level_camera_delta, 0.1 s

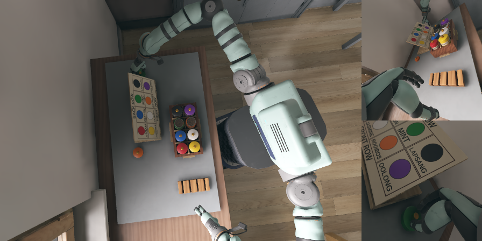R -209 1059 397, 0 100 0, -84 0 -55, 24, tips 12 21 104, 18 57 105, 3 58 105. L 102 940 -251, 0 100 -1, 79 0 -61, 59, tips 13 -3 105, 18 -75 105, 3 -75 105. Base. Camera 1105, 0 99 14, 100 0 0

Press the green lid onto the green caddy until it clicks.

R500508500500500500501t500499500i500500500m500500500 L500500500500500500499t500499500m500500500 B500500500
